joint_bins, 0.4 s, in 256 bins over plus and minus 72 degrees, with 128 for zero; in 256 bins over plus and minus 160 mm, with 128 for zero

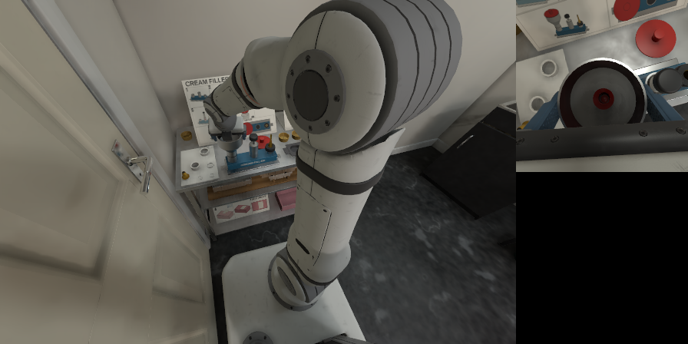R joints -18 4 120 -24 32 -134, 543 110 165, 49 -6 -87, -15 -99 -1, 100. Torso joints 326. Camera -2 132 593, 62 -15 -77, -24 -97 0

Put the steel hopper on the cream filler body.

128 128 128 127 127 129 254 128
